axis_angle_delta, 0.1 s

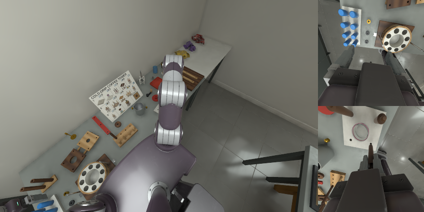R 267 -463 162, -1 0 -100, -84 -54 1, 17. L 323 432 303, 0 0 -100, 0 -100 0, 94. Base. Head -48 58. Camera -12 -51 962, 36 -39 -85, -74 -67 0

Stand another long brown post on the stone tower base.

right position: -0.1 0.1 -0.9; rotation: -0.93 -0.38 -0.01 0.1; gripper: 0.0
left position: 0.0 0.0 0.0
base: 0.0 0.0 0.0
